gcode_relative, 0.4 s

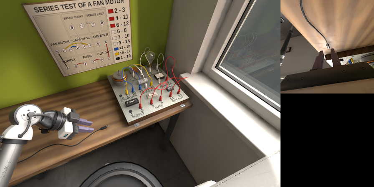R 570 83 62, 3 -61 -79, 100 6 -1, 24. Base. Camera 244 -28 566, 63 -24 -74, -35 -94 0

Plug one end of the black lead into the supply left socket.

G91 G1 X3.1 Y-20.7 Z-10.9 A-5.1 B-0.8 C0.5 S24.0
